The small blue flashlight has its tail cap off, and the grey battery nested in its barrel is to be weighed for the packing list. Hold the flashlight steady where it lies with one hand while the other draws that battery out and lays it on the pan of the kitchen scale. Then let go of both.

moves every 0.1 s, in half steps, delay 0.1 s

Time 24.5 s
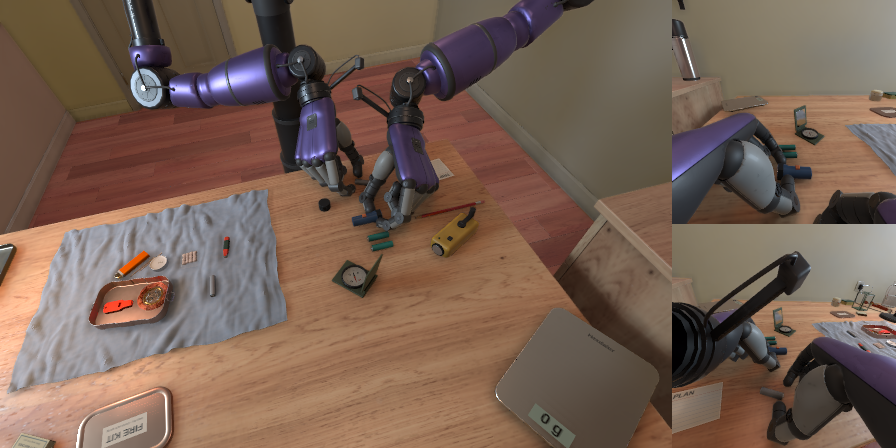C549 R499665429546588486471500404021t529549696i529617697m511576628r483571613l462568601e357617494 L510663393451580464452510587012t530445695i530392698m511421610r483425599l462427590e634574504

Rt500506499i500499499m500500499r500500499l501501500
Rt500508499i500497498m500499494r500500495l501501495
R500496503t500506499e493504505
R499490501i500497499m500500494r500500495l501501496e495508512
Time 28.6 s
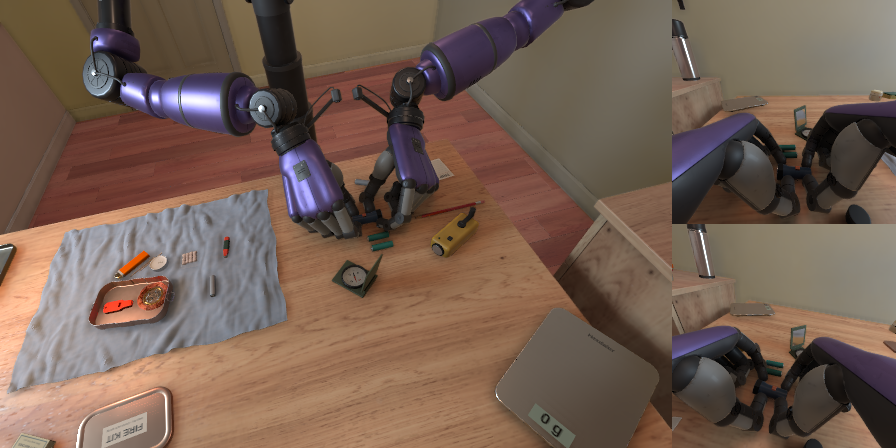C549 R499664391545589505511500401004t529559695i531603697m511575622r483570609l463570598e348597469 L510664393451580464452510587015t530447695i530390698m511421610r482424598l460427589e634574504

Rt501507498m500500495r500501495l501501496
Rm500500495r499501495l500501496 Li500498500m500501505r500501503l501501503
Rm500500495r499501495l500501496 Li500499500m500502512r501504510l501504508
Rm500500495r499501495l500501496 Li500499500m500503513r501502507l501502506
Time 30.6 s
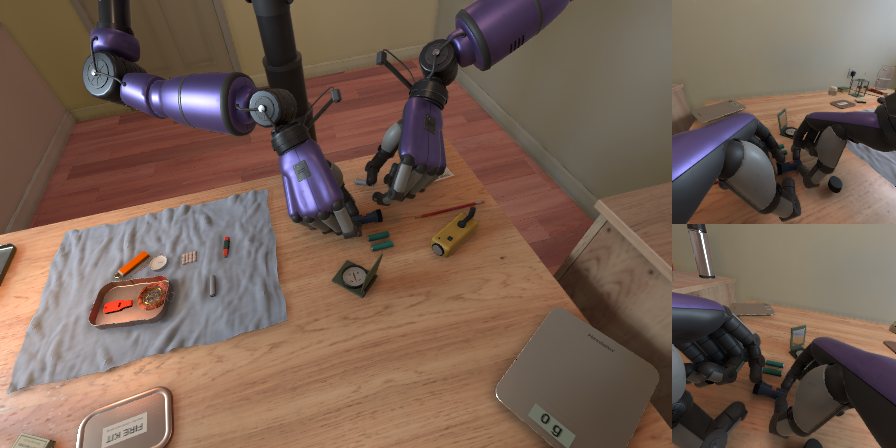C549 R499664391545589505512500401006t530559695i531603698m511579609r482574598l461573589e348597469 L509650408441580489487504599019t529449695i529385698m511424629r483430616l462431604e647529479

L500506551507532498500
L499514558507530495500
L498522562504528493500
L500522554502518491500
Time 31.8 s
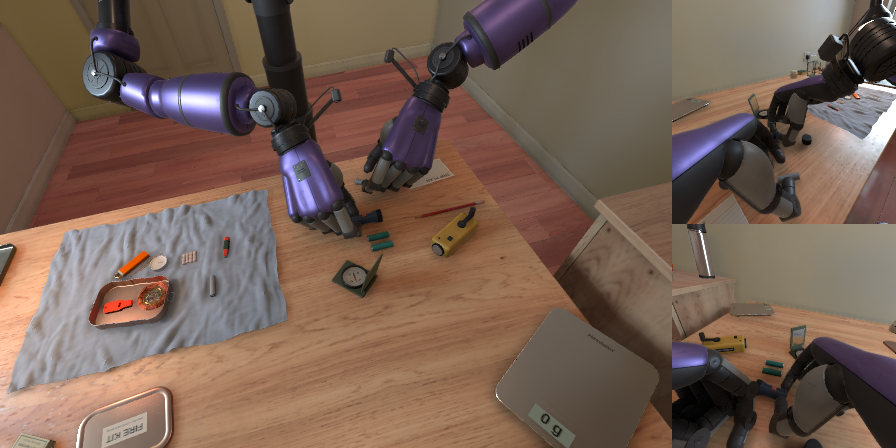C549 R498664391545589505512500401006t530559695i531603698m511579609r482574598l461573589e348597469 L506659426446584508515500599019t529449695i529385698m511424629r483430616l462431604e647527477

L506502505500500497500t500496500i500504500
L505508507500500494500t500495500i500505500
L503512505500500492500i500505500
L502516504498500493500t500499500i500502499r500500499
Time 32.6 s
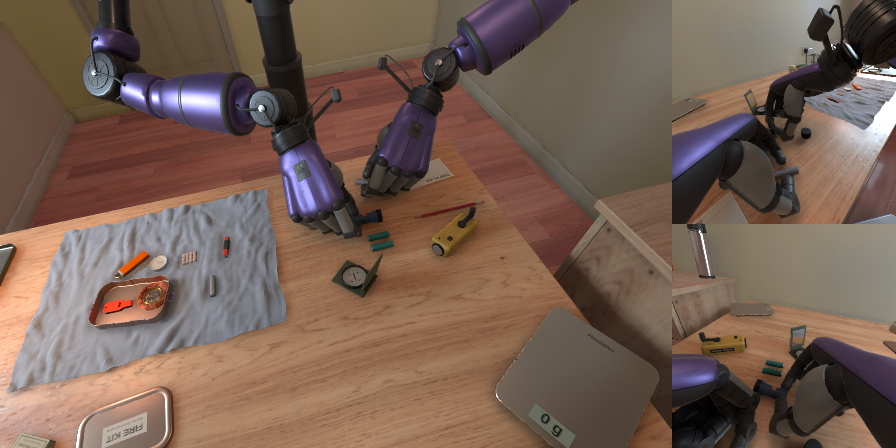C549 R499664391545589505511500401006t530559695i531603698m511579609r482574598l461573589e348597469 L506664427452587508516500599012t530445695i530391697m511424628r483430614l463431603e647535482

L504502504t500497499i500503499m500500498r500500498l501500499
Lt500500501i500499501m500500503r500500503l500501502
Lt500501501i500500501m500500502
hold
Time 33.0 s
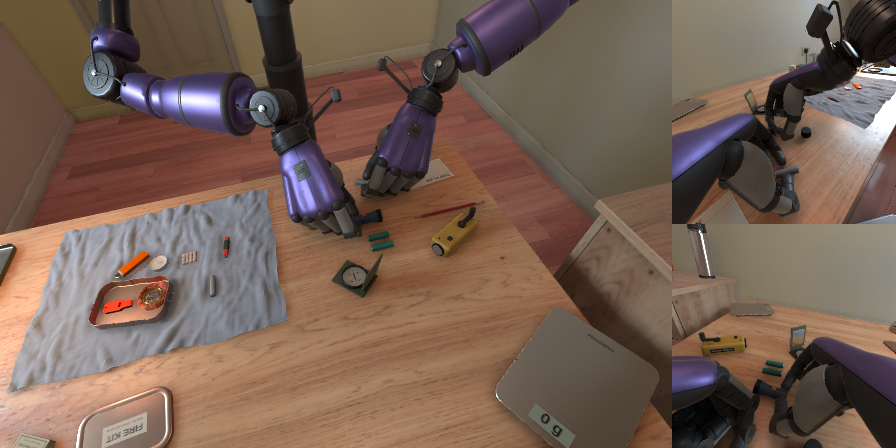C549 R499664391545589505512500401006t530559695i531603698m511579609r482574598l461573589e348597469 L506665427452587508515500599010t530444696i530391698m511424629r483430616l463432604e647536483

Lt500497500i500504500
Lt500495500i500505500
Li500505500
Li500505500
Lt500498500i501505500
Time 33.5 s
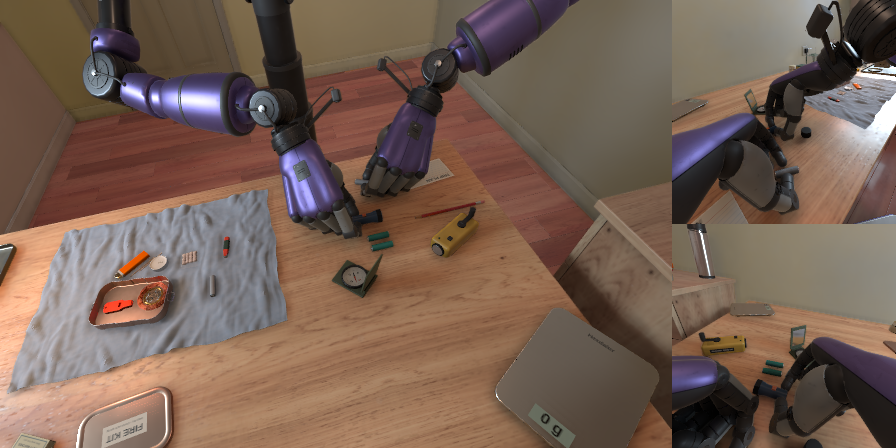C549 R499664391545589505512500401006t530559695i531603698m511579609r482574598l461573589e348597469 L506665427452587508515500599004t530440696i531395698m511424629r483430616l462432604e647536483

Lt500498500i501505500m499499501
Lt500497500i501505500
Lt500497500i501505500
Lt500496500i501505500
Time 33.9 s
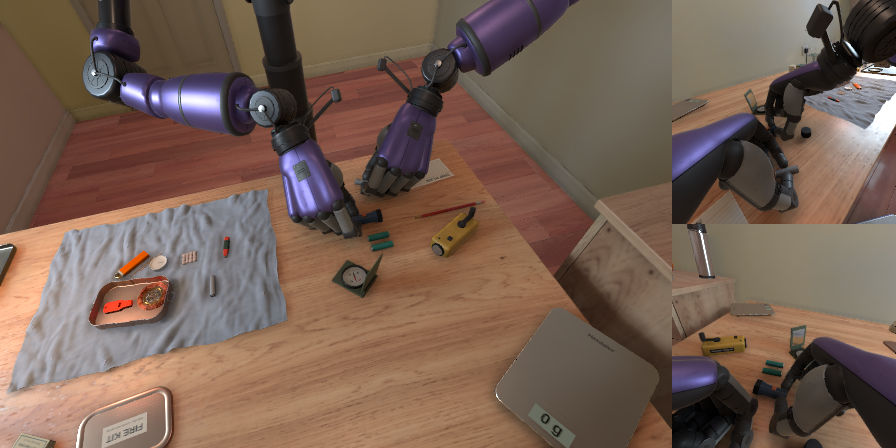C549 R499664391545589505512500401006t530559695i531603698m511579609r482574598l461573589e348597469 L506665427452587508515500599000t530437696i532400698m510424630r483430616l462432604e647536483

Lt500500499i500501499
Lt500498498i500502498m500500498r500500498l501499498
Lt500496498i500504497m500501494r500500495l501499495
Lm501501494r500500495l502499495
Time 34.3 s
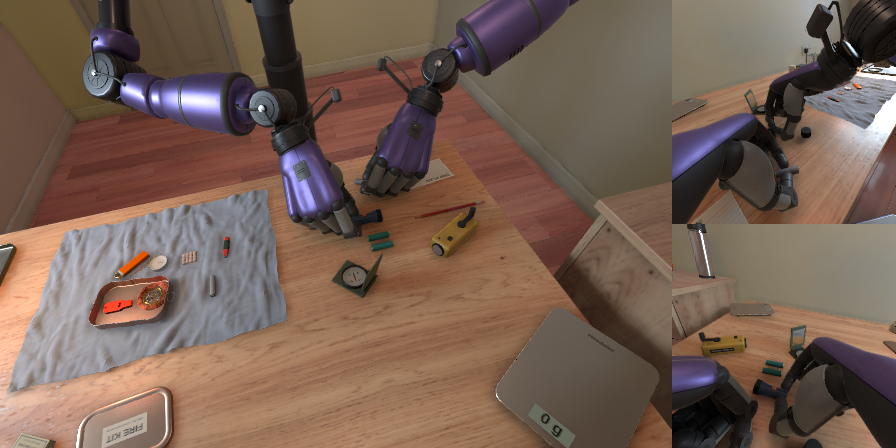C549 R498664391545589505511500401006t530559695i531603698m511579609r482574598l461573589e348597469 L506665427452587508515500599000t530437695i532402698m510424629r483429615l463432603e647536483

Li500505498m501500494r500500495l501499496
Lt501496498m501500494r500500495l501499496
Lm500500494r500499495l501499496
Lt501495498m500500495r499499495l500499496
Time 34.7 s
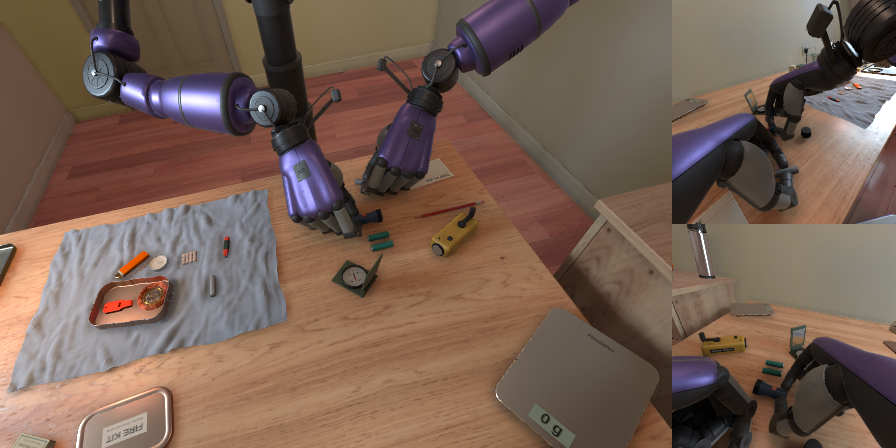C549 R498664391545589505512500401006t530559695i531603698m511579609r482574598l461573589e348597469 L506665427452587508515500599000t529436695i532403698m511424621r483430608l463430597e647536483

Lt500496499m500500495r499499495l500499496
Lt500498500i500502500m500499495r499499495l500499496
Lm500498497r500498497l500499498
L504496504m500499500r500498500l501500500
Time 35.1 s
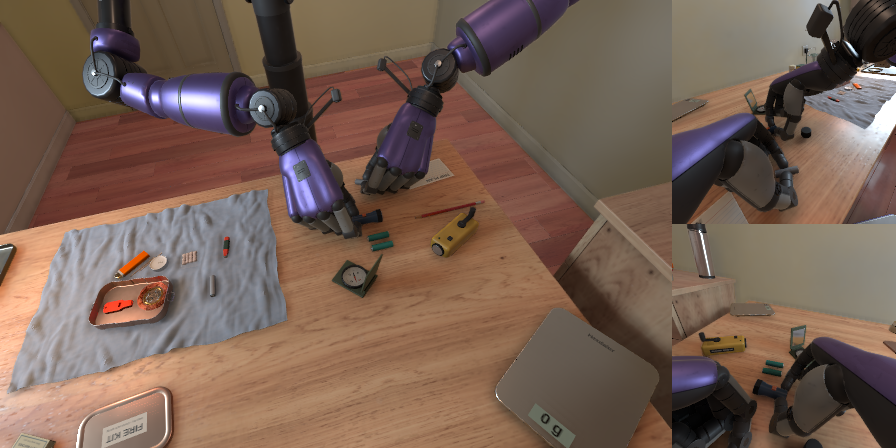C549 R499664391545589505512500401006t530559695i531603698m511579609r482574598l461573589e348597469 L506665427452587508515500599000t529437695i531402698m511423614r483429602l462429592e647536483

L506494505i500503499m500500502l501500502
L507492504501500501500
L507488504500500503500
L507484504500500503500
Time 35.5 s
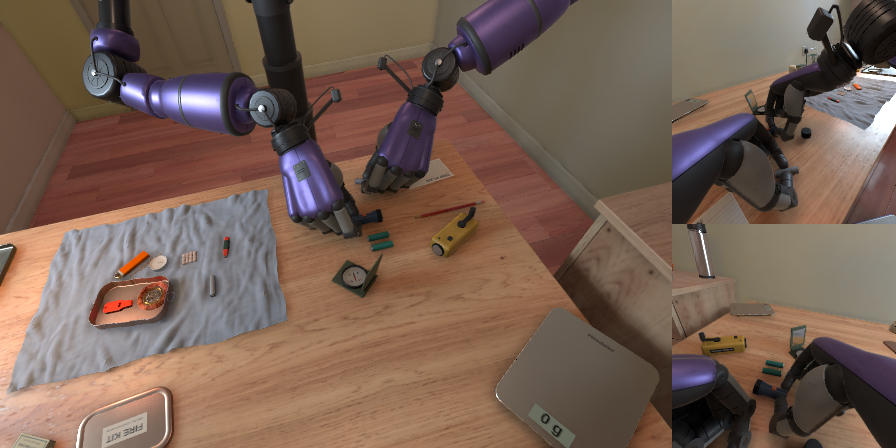C549 R499664391545589505512500401006t530559695i531603698m511579609r482574598l461573589e348597469 L506663427451587508515499599000t529437696i531402699m512423615r483427603l462428593e647534481

Rt501507497i501494499r500501499 L507482504500500503500t501496499i501504498m500500501r499500501
L507480504r499500500e499480475
L507478504500500503500m500499500r499499499l500500499e498476472
L507480504500500503500t500496499m500499498r500499498e499480477
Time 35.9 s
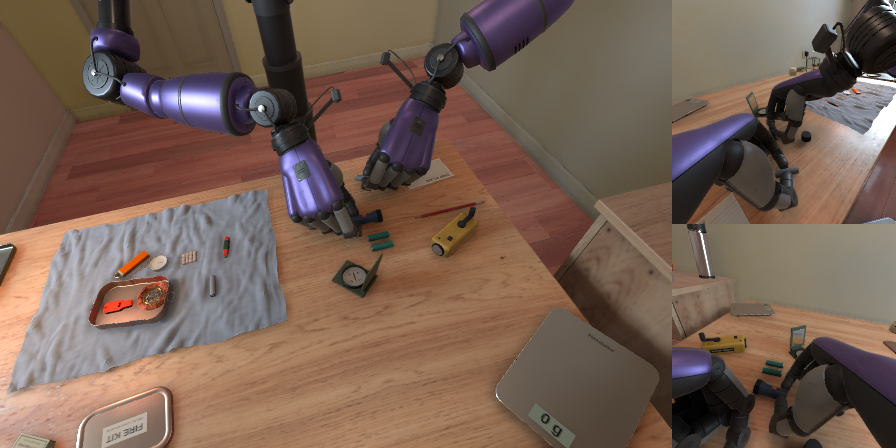C549 R499664391545589505512500401005t530560695i530604699m511579609r482575598l461573589e348597469 L506660427449586508515500599000t530436696i531402698m512423616r482427604l462428594e647527476

L507486507501500501500i501505498r500499497l501500498e499488486
L506492505501500501500t500495498i501506497m500499497r500499497l501499498e498500493
L507496504m500499497r500498497l500499497e499506499
Lm500499497r500498497l500499498
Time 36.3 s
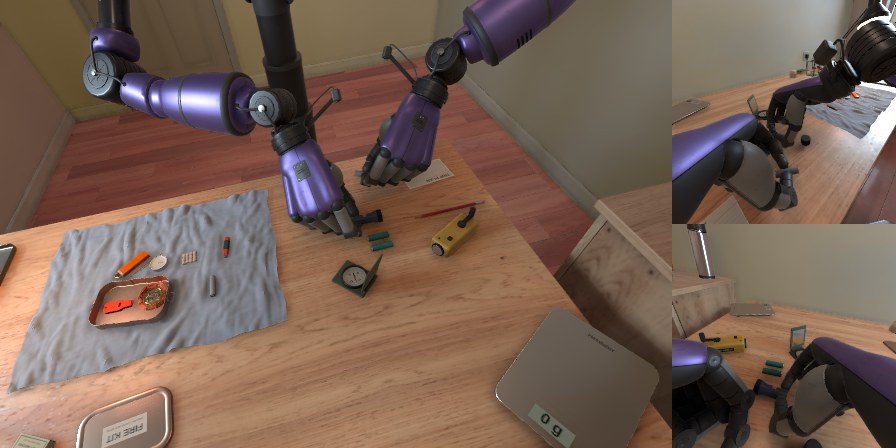C549 R498664391545589505511500401005t530560695i530604699m511579609r482575598l461573589e348597469 L506657427448585508515499599000t529436696i532403698m512422613r482426600l462428591e646525474

hold
L510496504t500497499i500503499
L514490499500498503500m500501502r499501502l501501502
L517480493500496506500m500501504r500502503l501501503
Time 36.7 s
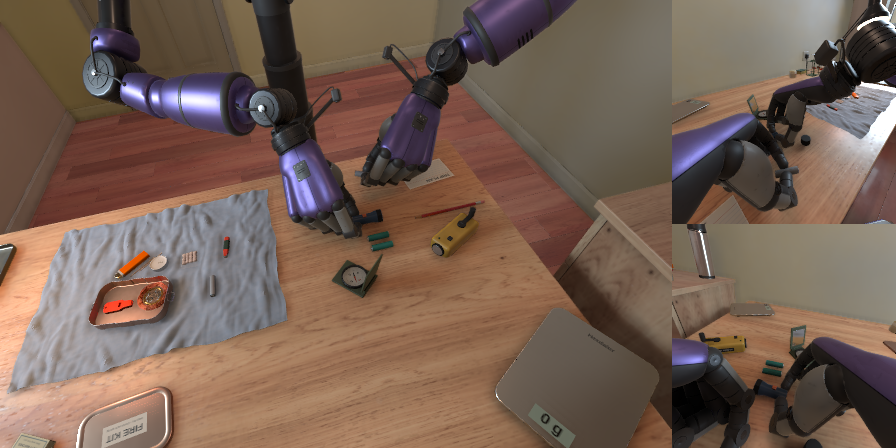C549 R499664391545589505511500401005t530560695i530604699m511579609r482575598l461573589e348597469 L506657427447585508515499599000t529436696i531403698m512421611r483425599l461427589e646522472

L522472485500494508500m500501504r500502504l501501503
L524466479502492510500t501496499i501505498r500500501
L522472482502494507500t501495498i501505497m500500499r500499499l501500499
Rt499506498i501493497 L515484486500496503500i501506497m500499497r499499497l501499498
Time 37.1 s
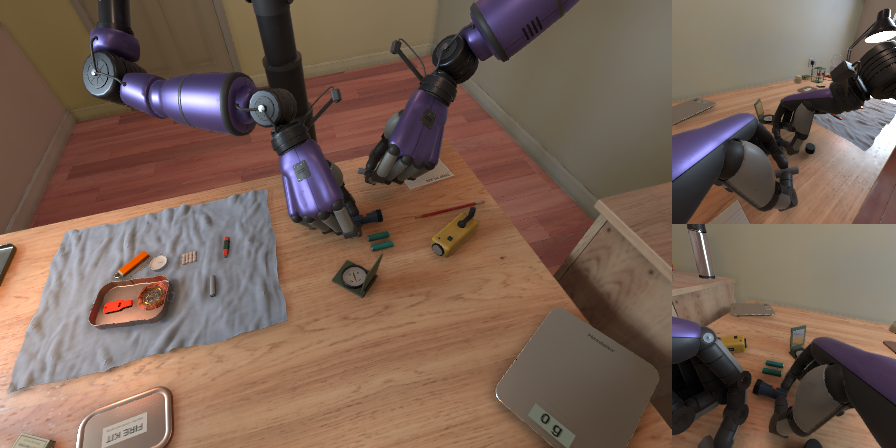C549 R498664391545589505511500401005t530560695i530604699m511579609r482575598l461573589e348597469 L509650422441580506510500600000t529436696i531403699m512423615r483426602l462428593e642509459

L512492492500498503500t501494498m500499496r499499497l500499497
L512492495500498503500i501506497r499499497
L511492494r500499498
L508492494500498500500
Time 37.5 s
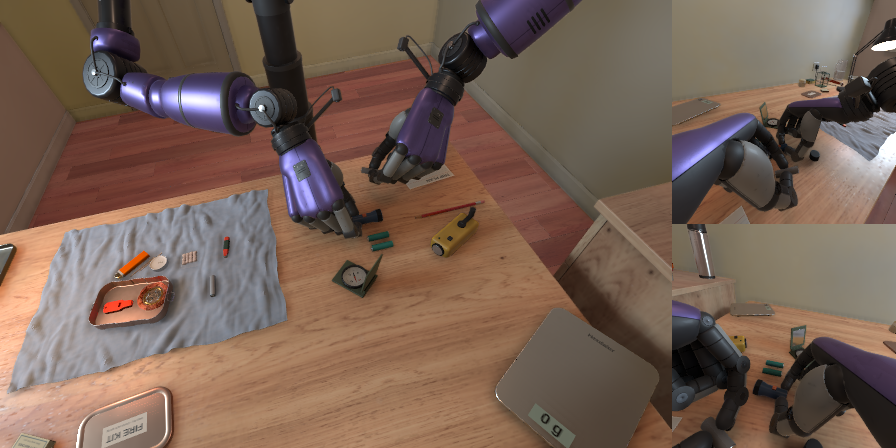C549 R499664391545589505511500401005t529560695i530604699m511579609r482575598l461573589e348597469 L510649420439579505508500600000t529436696i531403698m512422611r482425599l461427590e641506457

L510490495499496501500
L511490497
L510492495500498503500
L509492492500498503500
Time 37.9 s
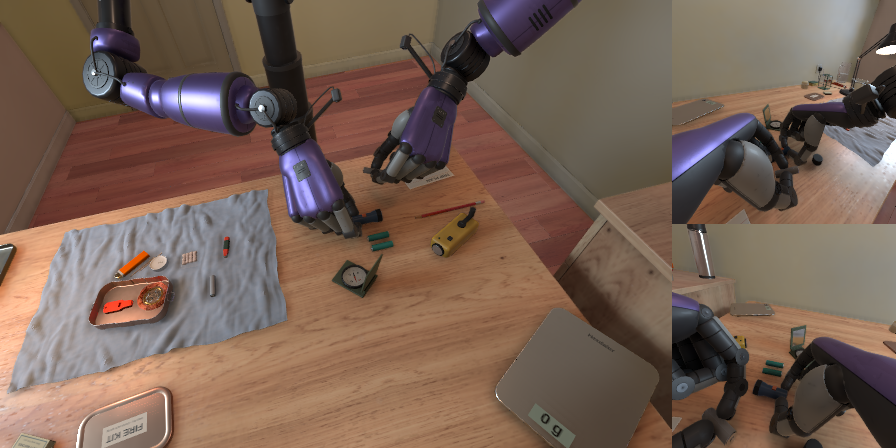C549 R499664391545589505511500401005t529560695i530604699m511579609r482575598l461573589e348597469 L512647418438578503506500600000t529436696i531403698m512422610r482425598l461427589e640503455

L511492494501496501500
L512492495e508506521
L510492495499498501500e515518535
L508492494497498503500e518518534
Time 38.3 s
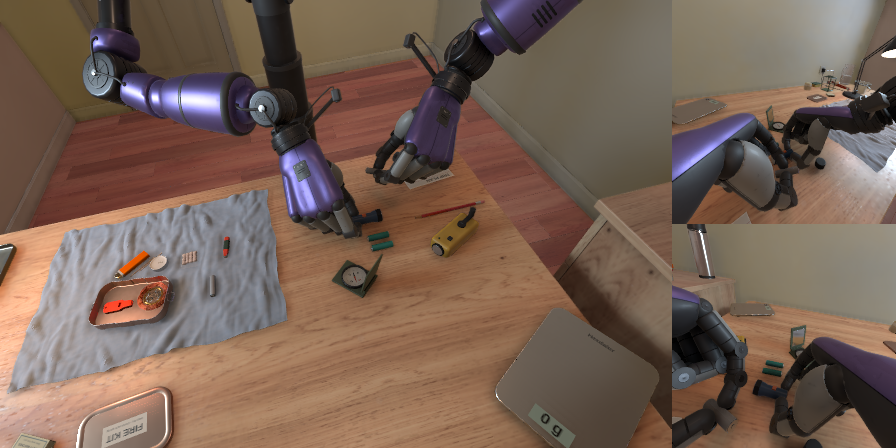C549 R498664391545589505511500401005t529560695i530604699m511579609r482575598l461573589e348597469 L513645416437577502503500600000t529436696i531403698m512422610r482425598l461427589e641502457

L508494497500498503500e512520529
L508494494501496501500e510520528
L509494492501494501500e511516523
L510494495e507520522
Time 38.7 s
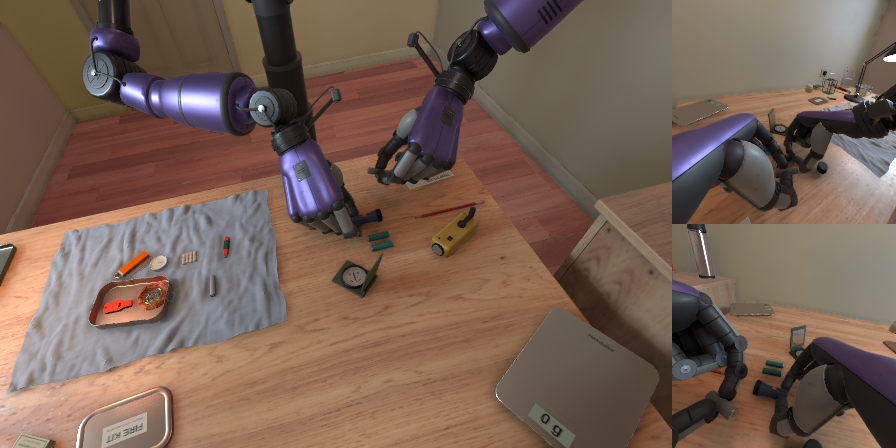C549 R498664391545589505512500401005t529560695i530603699m511579609r482575598l461573589e348597469 L514644414435576501501499600000t529436696i531403698m512422610r482425598l461427589e643502462

L508496494499498501500e510518519
L508496494499498501500e507520517
L511494494500496500500e508514518
L511494494e507518519
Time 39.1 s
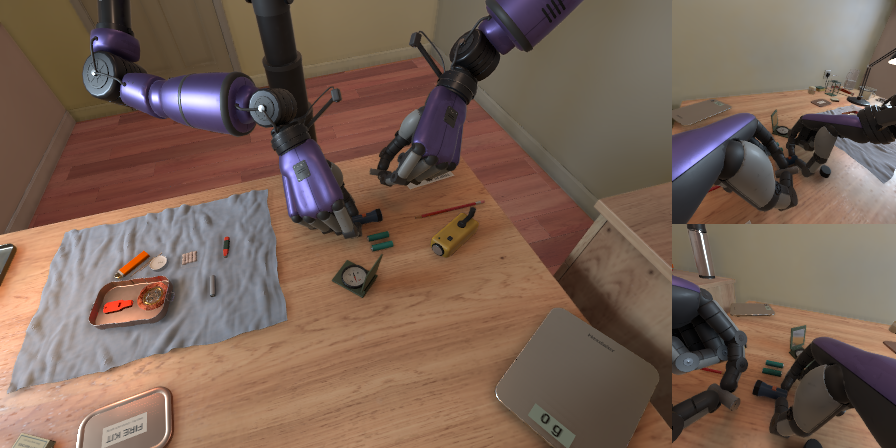C549 R498664391545589505512500401005t529560695i530603699m511579609r482575598l461573589e348597469 L516643412434576500500500600000t529436696i531403698m512422610r482425598l461427589e645502466

L507496495499498501500e507522517
L508496494499498501500e505520512
L510498495500498500500e505518512
L511494494500498500500e502516510
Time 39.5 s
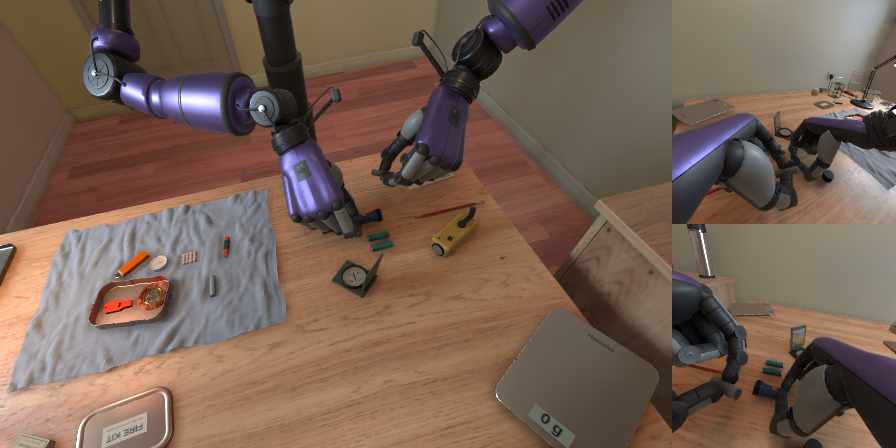C549 R498664391545589505511500401005t529560695i530603699m511579609r482575598l461573589e348597469 L517642410434575498497500600000t529436696i531403698m512422610r482425598l461427589e646503470

L510496495500498500500e502518507
L510496495499496501500e502522507
L508496494e502520504
Rt501506498i501493496 L510498495500498500500e502518504
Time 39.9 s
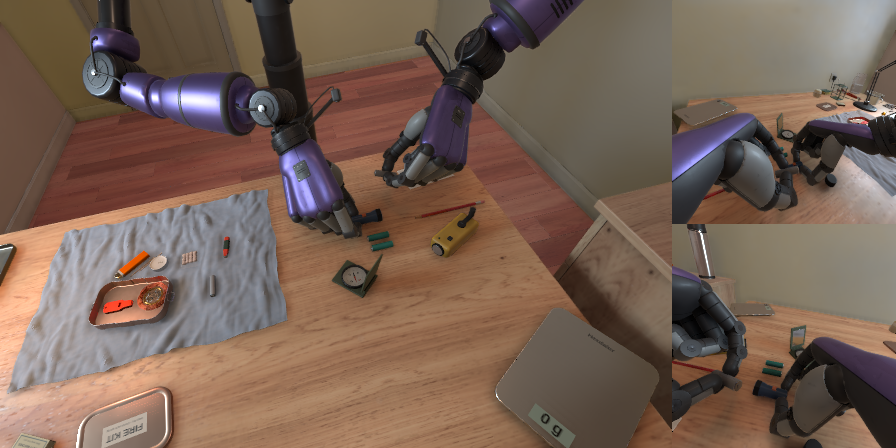C549 R499664391545589505512500401005t529560695i530603699m511579609r482575598l461573589e348597469 L518641408433574497495500600000t529436696i531403698m512422610r482425598l461427589e647503473

L509496492500496500500e502518504
L509494492e502518504
L511496494500498503500e503516505
L515494486500496503500e502520507
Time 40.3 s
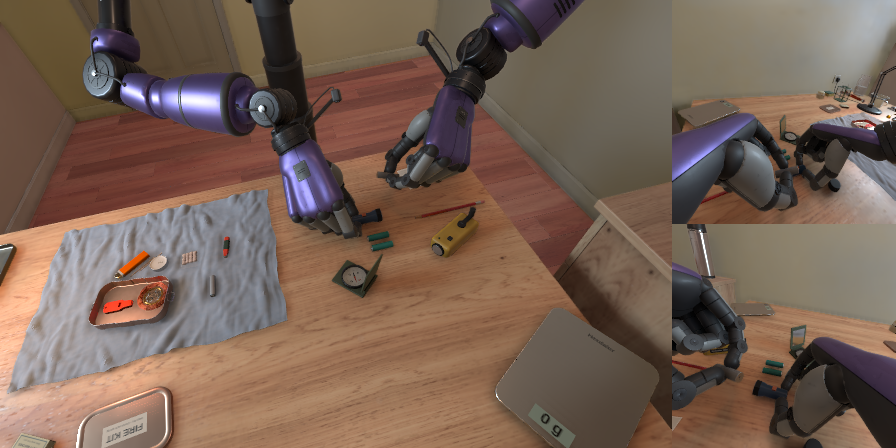C549 R498664391545589505512500401006t529559695i531603698m511579609r482575598l461573589e348597469 L519640406432574496493500600000t529436696i531403698m512422610r482425598l461427589e648504476

L519494482501492501500e500520506
L517490481499492501500e502518504
L519492482499494501500e500516500
L517494481499494501500e501518499
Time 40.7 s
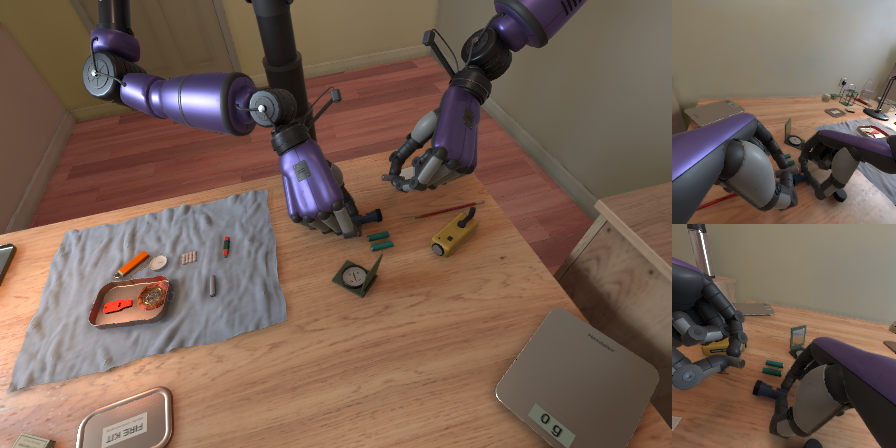C549 R498664391545589505512500401006t529559695i531603698m511579609r482575598l461573589e348597469 L523638401431572493489499599000t529436696i531403698m512422610r482425598l461427589e649505480

L517494481500492503500e500520497
L523492475499490501500e500516494
L540488452499484501500e500514494
L554488430500478503500e501514493
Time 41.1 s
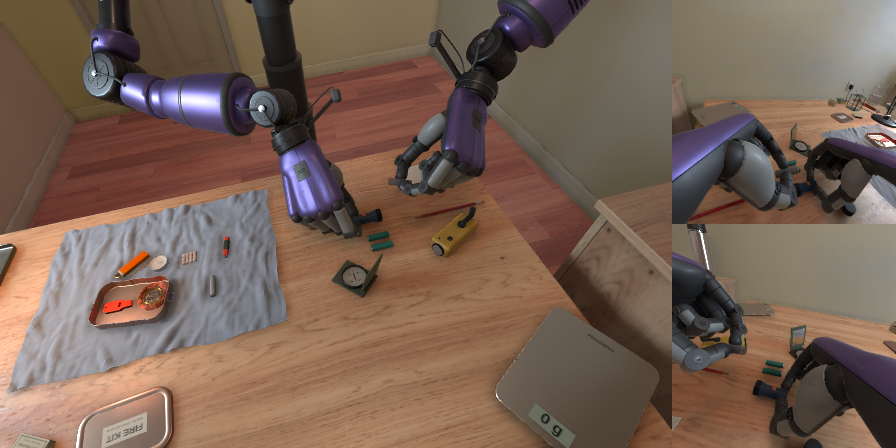C549 R498664391545589505512500401006t529559695i531603698m511579609r482575598l461573589e348597469 L527637395431571488482499598000t529436696i531403698m512422610r482425598l461427589e650506484

L559488419500478503500
L560490417500476500500
L556492419499474499500
L556494419498476496500
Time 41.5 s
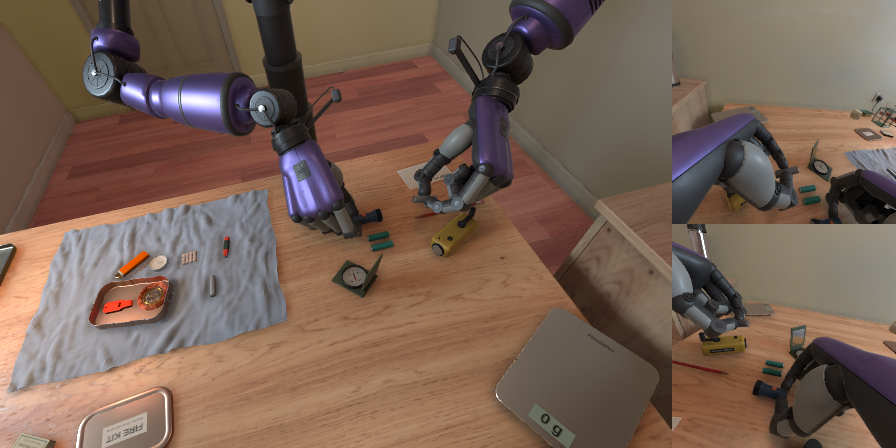C549 R499664391545589505511500401006t529559695i531603698m511579609r482575598l461573589e348597469 L540634375432570477465497594000t529436696i531403698m512422610r482425598l461427589e650506484

L558496417498474496500
L558498417498474496500
L556500419497474495500
L555500417497476495500
